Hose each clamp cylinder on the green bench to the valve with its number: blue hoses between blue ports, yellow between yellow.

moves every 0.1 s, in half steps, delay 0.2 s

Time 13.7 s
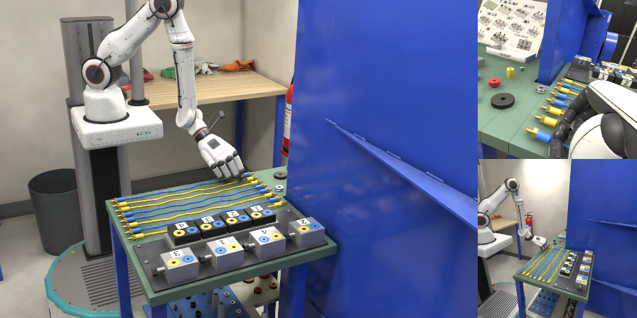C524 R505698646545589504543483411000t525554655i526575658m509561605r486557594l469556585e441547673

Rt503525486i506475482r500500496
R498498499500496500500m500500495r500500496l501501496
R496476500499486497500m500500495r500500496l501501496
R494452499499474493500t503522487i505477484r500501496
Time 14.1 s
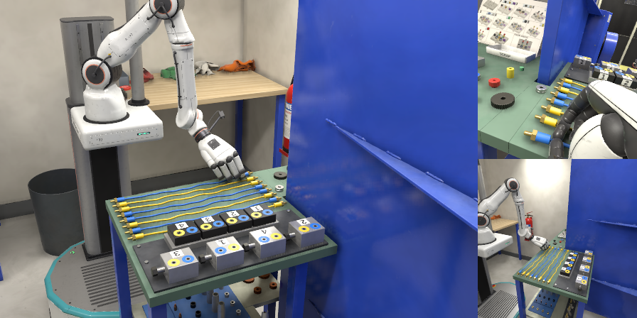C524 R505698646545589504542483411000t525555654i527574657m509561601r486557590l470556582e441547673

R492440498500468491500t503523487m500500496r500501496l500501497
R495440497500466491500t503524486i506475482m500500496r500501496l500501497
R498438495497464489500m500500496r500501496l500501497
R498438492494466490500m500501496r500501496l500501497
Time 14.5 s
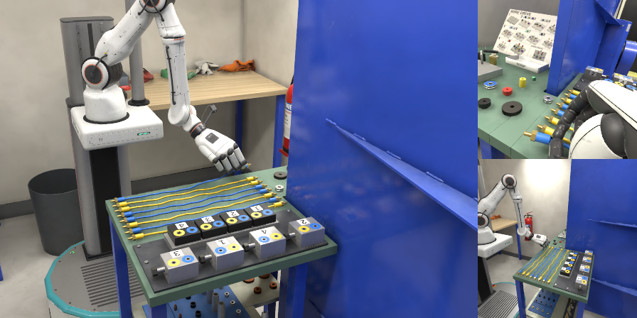C524 R504689646547587513558480421000t525555654i527574657m509561595r486558585l470557577e434541668

R499434490494466490500t503525486l500501497
R498430487492466489500m500502498r499502498l500501498
R497426485488466489500m500502498l500501499
R495422484486468488500r499502499
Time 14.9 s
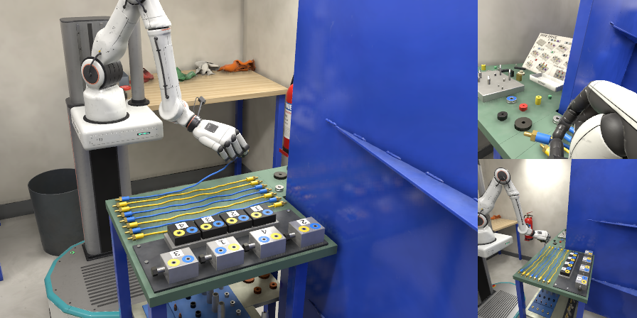C524 R505675645549585521574472439000t525555654i526574658m510562591r486558581l469559573e422534662

R492416482485468487500t503525485
R487412479482470487500
R480410479479474488500r500501499
R474410481476474489500
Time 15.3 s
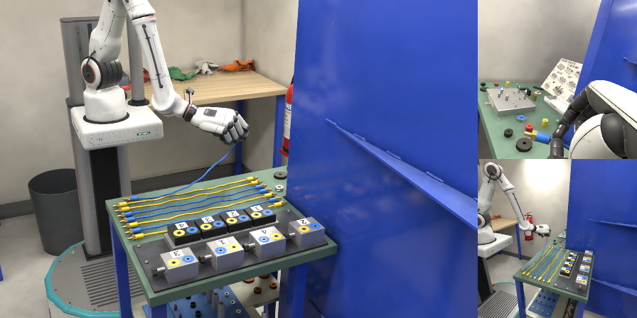C524 R504658642551583523583459462000t525556654i526574658m510564589r486560580l469560572e409528661

R468410480474476490500
R460410477472478489500
R452416475471480490500
R446420470470482492500
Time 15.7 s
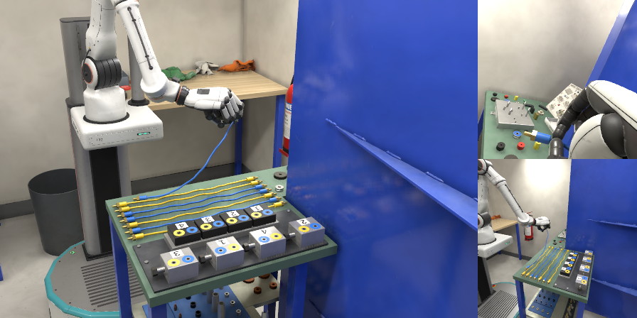C524 R500642638554582518584449483000t525556654i526574658m510564589r486561579l469560572e394523668

R443428463467486493500
R440436455466490495500
R442450440465496496500
R448464425464502498500
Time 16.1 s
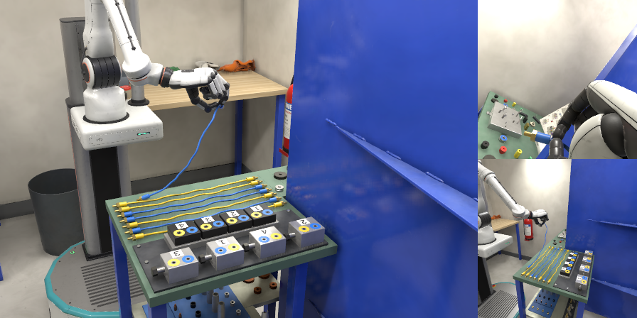C524 R489625631558581505581442506000t526556654i526574658m510564589r486561579l469560572e381520679

R460484413466506499500
R471500405467506502500
R478516400466506504500
R483526401466508504500
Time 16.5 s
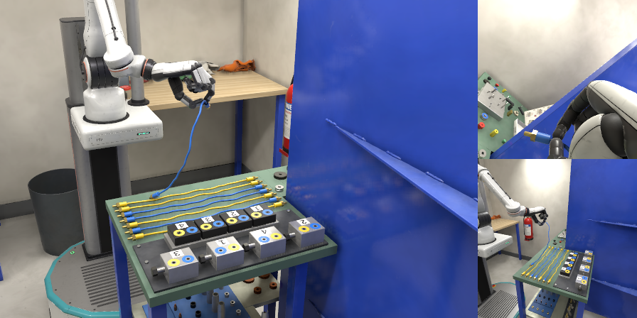C524 R477617612560578482580444522000t526556654i526574658m510564589r486561579l469560572e378520685

R486532403468508505500
R490536405468506507500
R490540407467506509500
R490544407467506509500
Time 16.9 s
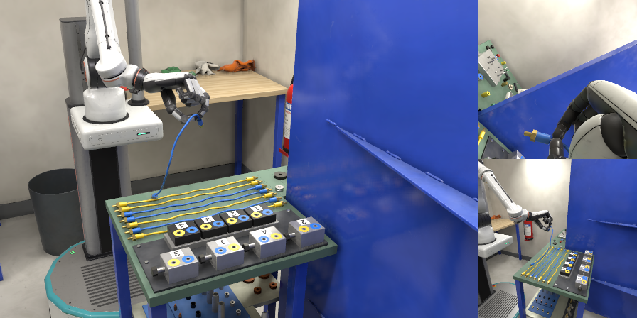C524 R474623590556573461582453532000t526556654i526574658m510564589r486561579l469560572e382520673

R488548408467506509500
R488552411467506509500
R486556414469506510500
R487558417470506513500
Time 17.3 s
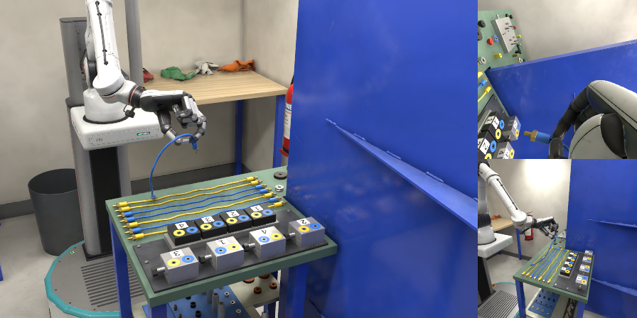C524 R471633569550565444586467539000t526556654i526574658m510564589r486561579l469560572e387524658

R488564420470504513500
R490566423472504514500
R496574429474502513500
R505576438477502512500
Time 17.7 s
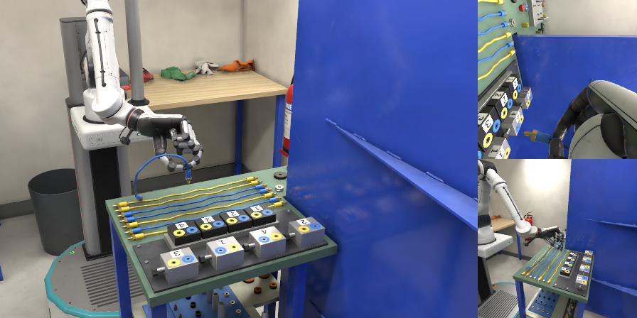C524 R469646550543556429589484542000t526556654i526574658m510564589r486561579l469560572e391530643

R511570456482502511500
R514554471489500508500
R512540484494500503500
R510530490496502503500
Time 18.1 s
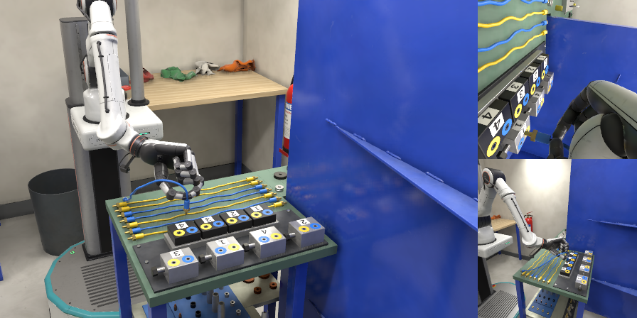C524 R470661537539548421590498543000t526556654i526574658m510564589r486561579l469560572e396541629

R506516497
hold
hold
Rt502521488i505478484m500500499l500500499
